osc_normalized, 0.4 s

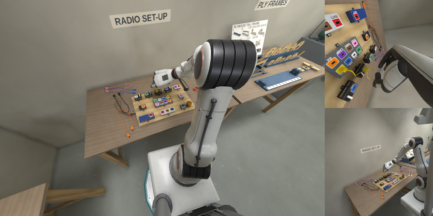R 650 5 129, 66 6 -75, -10 99 -1, 8, tips 24 46 155, 25 88 157, 9 62 105, -14 57 94, -30 55 85. Base. Camera 11 141 714, 57 -15 -81, -25 -97 0

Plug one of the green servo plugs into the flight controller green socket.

[0.002, -0.004, 0.000, 0.000, 0.000, 0.000, 0.88, 0.000, 0.000, 0.000, 0.000, 0.000, 0.000, 0.000, 0.000, 0.000, 0.000, 0.000, 0.000, 0.000, 0.000, 0.000, 0.120, -0.519, 0.000]
